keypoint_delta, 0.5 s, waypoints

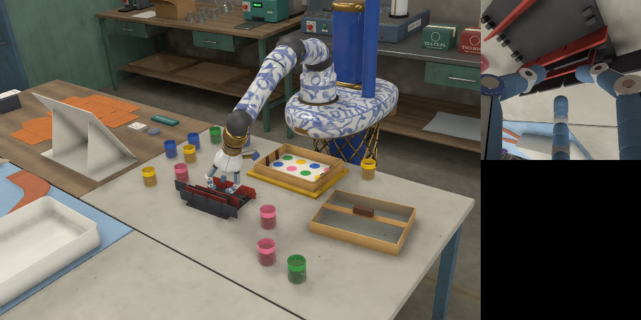R -123 795 1324, -29 93 23, -17 19 -97, 37, tips 0 -26 147, 23 13 147, -23 13 147. Base. Camera 887, -4 47 88, 100 8 0

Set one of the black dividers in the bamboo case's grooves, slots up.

R389488583556522457542508496t500508500i492495500m506496500 B500500500
